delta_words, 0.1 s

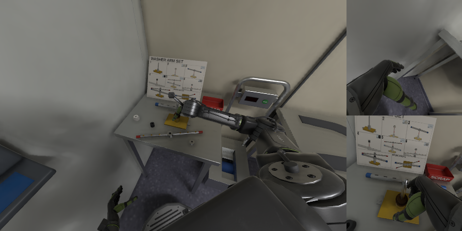R 27 491 499, -42 88 21, 46 1 89, 56, tips 15 -3 125, 15 93 127, 6 44 74, -10 40 66, -21 39 60. L -244 730 138, 48 41 78, 88 -23 -42, 96, tips 15 12 123, 21 -106 124, 4 -106 125, -13 -107 122, -28 -104 102. Base. Head -24 45. Camera 1415, 0 71 70, 100 0 0

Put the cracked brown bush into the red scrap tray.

R left 2 down 2 away 1 tipaway 0 close 3t500504500i499505498m500500500r500500500l500500500 L tipaway 0 B500500500 E500500
